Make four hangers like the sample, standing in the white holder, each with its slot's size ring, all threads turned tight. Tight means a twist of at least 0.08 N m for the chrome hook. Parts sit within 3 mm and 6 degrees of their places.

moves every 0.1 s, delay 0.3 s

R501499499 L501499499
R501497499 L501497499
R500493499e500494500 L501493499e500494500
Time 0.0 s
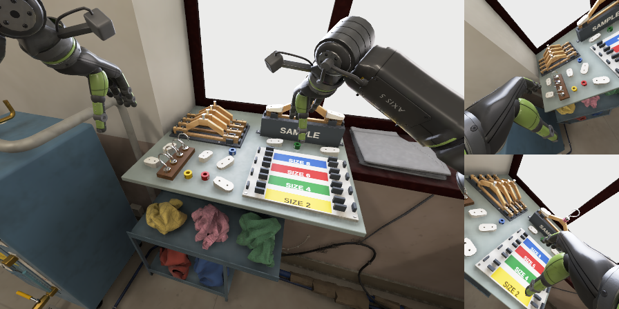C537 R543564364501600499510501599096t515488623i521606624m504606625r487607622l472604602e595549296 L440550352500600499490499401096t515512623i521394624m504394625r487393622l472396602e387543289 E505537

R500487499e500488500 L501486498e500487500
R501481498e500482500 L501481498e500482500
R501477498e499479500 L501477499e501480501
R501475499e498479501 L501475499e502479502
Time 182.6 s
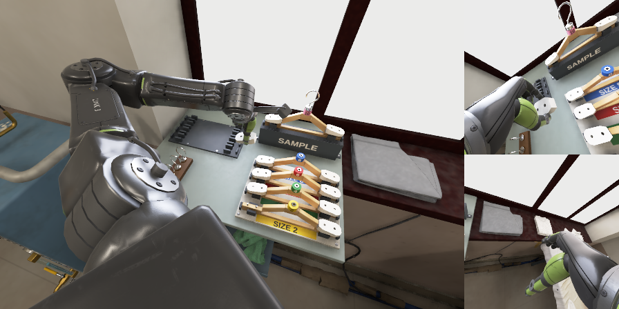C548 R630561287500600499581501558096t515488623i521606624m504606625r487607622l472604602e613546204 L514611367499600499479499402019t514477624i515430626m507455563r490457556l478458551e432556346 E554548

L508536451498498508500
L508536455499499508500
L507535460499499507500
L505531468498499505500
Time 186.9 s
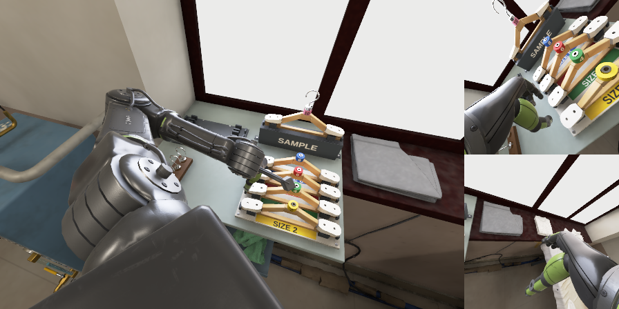C548 R630561287500600499581501558096t515488623i521606624m504606625r487607622l472604602e613545204 L514631344486599501442493419027t515482624i515425626m507456573r490460564l478460557e432559346 E554548

L471500513496524494500e487458479
L473504510497520495500e497468488
L482506506498513497500l501500501e505482498
L492506502499506499500e504494502
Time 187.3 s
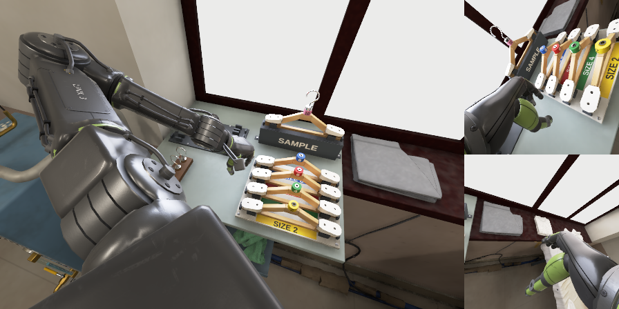C548 R630561287500600499581501558096t515488623i521606624m504606625r487607622l472604602e613546204 L504629353496600501414497449027t515482624i515425626m507456574r490460566l478461559e421535336 E554548

L498503500500502499500e503499502
Le501500501
hold
hold
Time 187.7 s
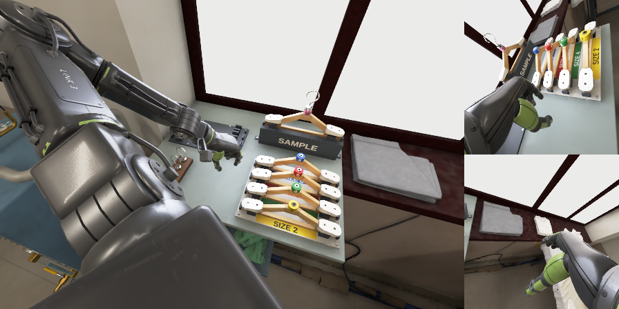C548 R630561287500600499581501558096t515488623i521606624m504606625r487607622l472604602e613546204 L498632356500600499407500464027t515482624i515425626m507456574r490460566l479461559e423530335 E554548

hold
hold
L500499498
hold
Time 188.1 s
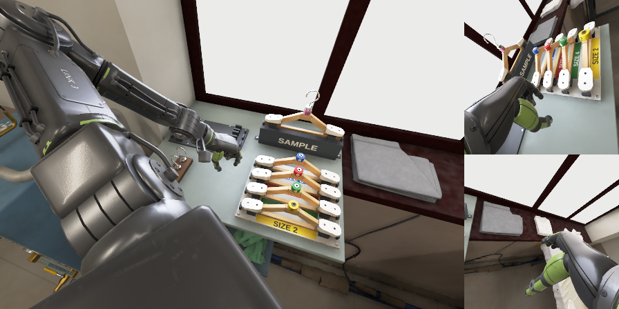C548 R630561287500600499581501558096t515488623i521606624m504606625r487607622l472604602e613546204 L498632356500600499407500464027t515482624i515425626m507456574r490460566l479461559e423530335 E554548

L500499498
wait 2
Li500499500m500500501
Lt500505501i501493501m499500509
Lt500515501i504483501m498492529
Lt500524500i506478500m499465546
Lt500524498i506481499m500443539
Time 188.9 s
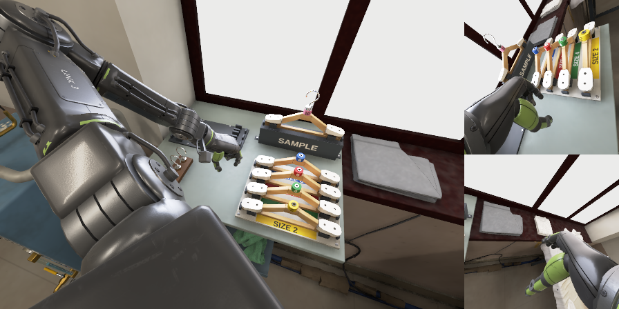C548 R630561287500600499581501558096t515488623i521606624m504606625r487607622l472604602e613546204 L498632356500600499407500464027t515482625i515424626m507456574r490460566l479461559e423530335 E554548

Li505486497m502449519
Lt500507498m502473503
Lm501489499
Lm500495500
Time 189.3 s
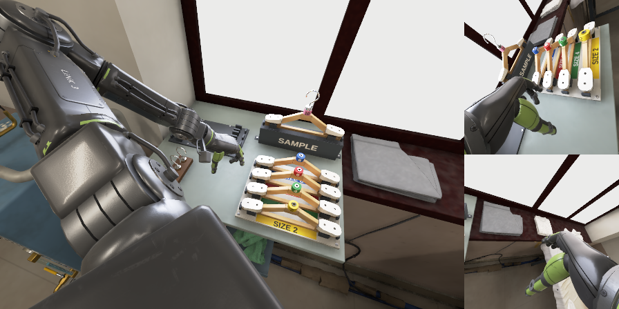C548 R630561287500600499581501558096t515488623i521606624m504606625r487607622l472604602e613546204 L498632356500600499407500464087t515508624i522399626m505413625r490460566l479461559e423530335 E554548

hold
hold
hold
hold
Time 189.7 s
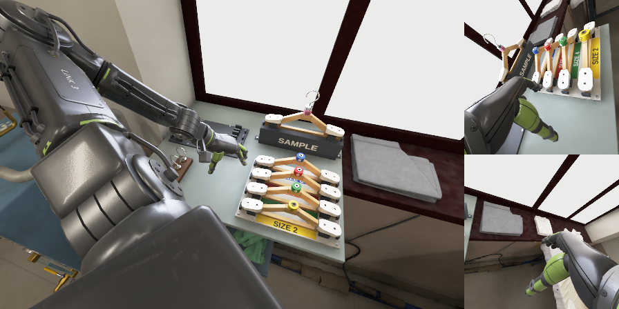C548 R630561287500600499581501558096t515488623i521606624m504606625r487607622l472604602e613546204 L498632356500600499407500464096t515512623i523397625m506393625r490460566l479461559e423530335 E554548

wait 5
L488493498500508500500t500487501i500507500m500509500
L475488498500516500500t500484501i500511500m500512500
L464489498501525500500t500486501i500511500m500512500e537454502
L454492497501533500500t500488500i501511500m500512500e533469503
L443496496499539500500t500493500i501511500m500512500e523487506
L437500496499542501500t500494500i500504500m500510500e513501509
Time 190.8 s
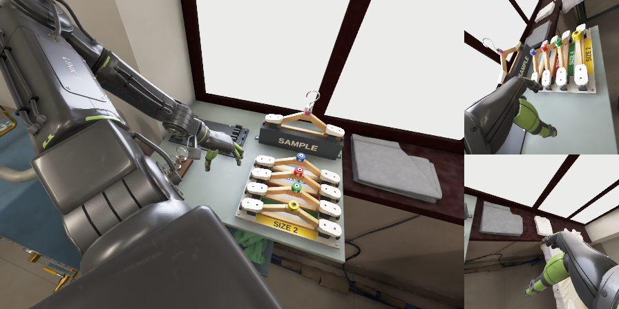C548 R630561287500600499581501558096t515488623i521606624m504606625r487607622l472604602e613546204 L491629356501600500402500479079t515499624i523406625m506403625r490460566l479461559e433515335 E554548

L435504496499543501500t500496500i500504500m500505500e506510510
L439506496499541501500t500496500m500501500
L448508497500536501500t500488499i499508500m500505499r500500498l500500498
L457510497500529500500t500496500i500502500m500503500r500500499l500501500
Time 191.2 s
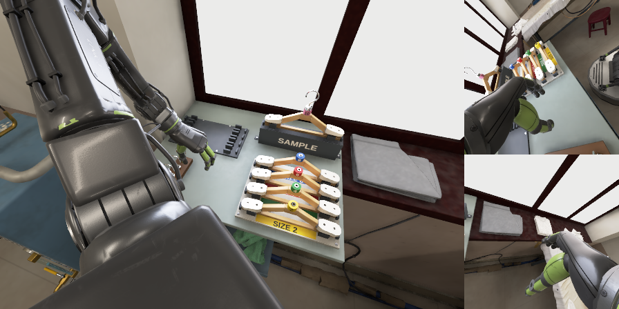C548 R630561287500600499581501558096t515488623i521606624m504606625r487607622l472604602e613546204 L465628356500600500408500539059t515490624i524416626m506417625r490460566l479461559e439514338 E554548

L471511497500520500500t500503500i500499500m500501500r500500501l500500501
L483510498500512501500r500500501l500500501
L492507499500506501500m500498500
L497503499m500499500
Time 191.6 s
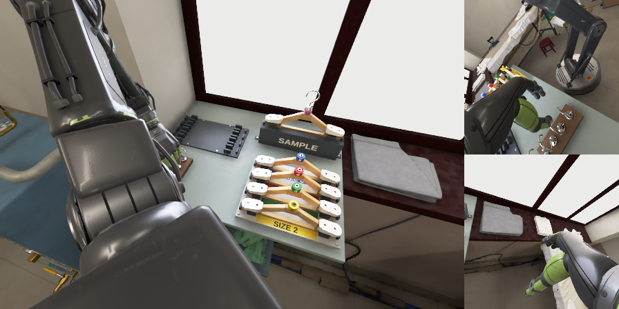C548 R630561287500600499581501558096t515488623i521606624m504606625r487607622l472604602e613546204 L444632355501600499437501578047t515482624i524421626m506420625r490460565l479461559e438520341 E554548

hold
hold
L500500498
L500507499
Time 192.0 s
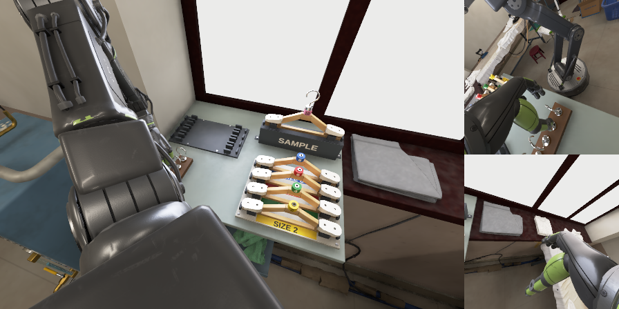C548 R630561287500600499581501558096t515488623i521606624m504606625r487607622l472604602e613546204 L441635355500600499444500583054t515488624i524419626m506419625r490460566l479461560e437522342 E554548

L500517499
L500525499
L500529499
L500529498
L500526498
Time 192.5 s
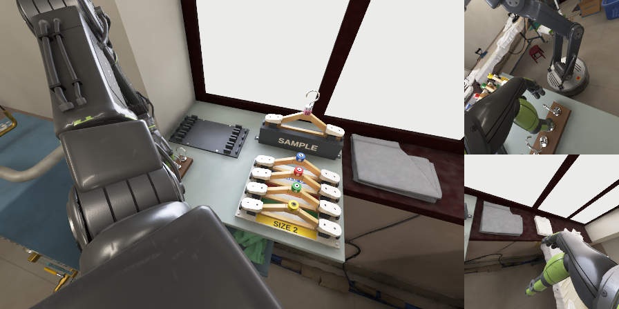C548 R630561287500600499581501558096t515488623i521606624m504606625r487607622l472604602e613546204 L441640355500600499444500583054t515488624i524419626m506419625r490460566l479461560e436529343 E554548

L500519498
L500512499
L500505499
hold
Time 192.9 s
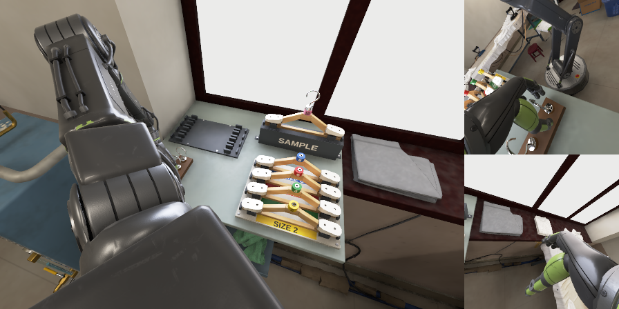C548 R630561287500600499581501558096t515488623i521606624m504606625r487607622l472604602e614546204 L441653354500600499444501583054t515488624i524419626m506419625r490460566l479461560e433539344 E554548

hold
hold
hold
L500498499
hold
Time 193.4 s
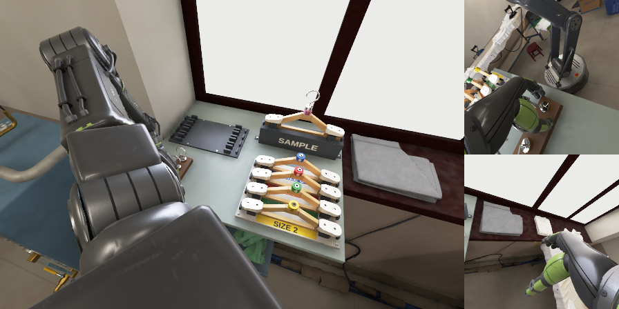C548 R630561287500600499581501558096t515488623i521606624m504606625r487607622l472604602e613546204 L441655355500600499444500583054t515488624i524419626m506419625r490460566l479461560e432541345 E554548

L500498499
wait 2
Lt500494500i500506500m500506500
L499500498t500488500i500512500m500512500
Lt500488500i500512500m500512500
Lt500489500i500513500m500512500
L500499499t500490500i500512500m500511500
Lt500491500i500507500m500505500
